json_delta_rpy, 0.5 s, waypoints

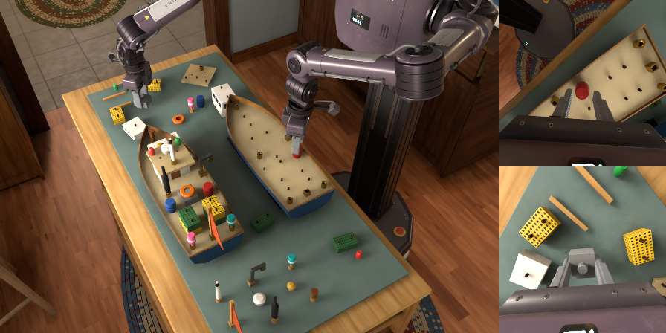R 549 -551 48, 0 0 -100, -86 -51 0, 39. L 401 -4 130, 0 0 -100, 86 50 0, 37. Base. Camera 1168 612 1135, -46 -48 -75, -72 70 -1

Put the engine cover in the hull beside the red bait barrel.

{"right": {"position": {"x": -19.6, "y": 92.1, "z": 35.1}, "rotation": {"roll": 0.2, "pitch": 0.3, "yaw": -8.0}, "grip": 0.28}, "left": {"position": {"x": 41.9, "y": 13.1, "z": 24.1}, "rotation": {"roll": 0.1, "pitch": -0.1, "yaw": 11.5}, "grip": 0.45}, "base": {"forward": 0.1, "left": -0.1, "turn_left": 0.0}}
